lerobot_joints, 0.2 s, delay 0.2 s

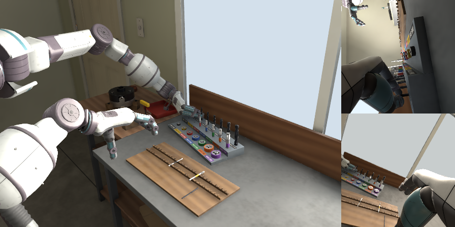R joints 93 34 -74 126 -134 52 -134, 577 162 282, 12 38 -92, 58 72 37, 119, tips 21 -14 152, 30 130 154, 6 130 154. L joints 103 89 -130 68 41 61 -25, 564 811 67, 92 17 -36, -25 95 -19, 0, tips 22 -47 152, 25 -68 155, 9 -56 79. Torso joints 476. Base. Camera 1068 -556 790, -40 81 -44, 91 42 -5
{"right_j1.pos": 92.7, "right_j2.pos": 33.6, "right_j3.pos": -73.5, "right_j4.pos": 126.0, "right_j5.pos": -133.8, "right_j6.pos": 52.5, "right_j7.pos": -134.0, "right_grip.pos": 100, "right_thumb_x.pos": 21.3, "right_thumb_y.pos": -13.6, "right_thumb_z.pos": 151.9, "right_index_x.pos": 29.9, "right_index_y.pos": 129.6, "right_index_z.pos": 153.6, "right_middle_x.pos": 5.7, "right_middle_y.pos": 130.1, "right_middle_z.pos": 154.5, "left_j1.pos": 102.8, "left_j2.pos": 89.5, "left_j3.pos": -130.3, "left_j4.pos": 67.6, "left_j5.pos": 41.4, "left_j6.pos": 61.2, "left_j7.pos": -25.0, "left_grip.pos": 0, "left_thumb_x.pos": 21.5, "left_thumb_y.pos": -47.2, "left_thumb_z.pos": 152.4, "left_index_x.pos": 24.6, "left_index_y.pos": -67.9, "left_index_z.pos": 154.6, "left_middle_x.pos": 8.8, "left_middle_y.pos": -55.8, "left_middle_z.pos": 79.0, "t1.pos": 476.2, "forward.pos": 0.0, "left.pos": 0.0, "turn_left.pos": 0.0}

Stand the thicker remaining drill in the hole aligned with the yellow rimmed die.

{"right_j1.pos": 92.7, "right_j2.pos": 33.6, "right_j3.pos": -73.5, "right_j4.pos": 126.0, "right_j5.pos": -133.8, "right_j6.pos": 52.5, "right_j7.pos": -134.0, "right_grip.pos": 100, "right_thumb_x.pos": 21.2, "right_thumb_y.pos": -13.5, "right_thumb_z.pos": 151.9, "right_index_x.pos": 30.0, "right_index_y.pos": 129.5, "right_index_z.pos": 153.6, "right_middle_x.pos": 5.7, "right_middle_y.pos": 130.2, "right_middle_z.pos": 154.5, "left_j1.pos": 101.6, "left_j2.pos": 88.5, "left_j3.pos": -130.8, "left_j4.pos": 66.8, "left_j5.pos": 43.1, "left_j6.pos": 62.1, "left_j7.pos": -26.0, "left_grip.pos": 0, "left_thumb_x.pos": 23.6, "left_thumb_y.pos": -59.3, "left_thumb_z.pos": 148.4, "left_index_x.pos": 26.6, "left_index_y.pos": -55.1, "left_index_z.pos": 150.0, "left_middle_x.pos": 8.8, "left_middle_y.pos": -55.8, "left_middle_z.pos": 78.9, "t1.pos": 476.2, "forward.pos": 0.1, "left.pos": -0.2, "turn_left.pos": 0.0}
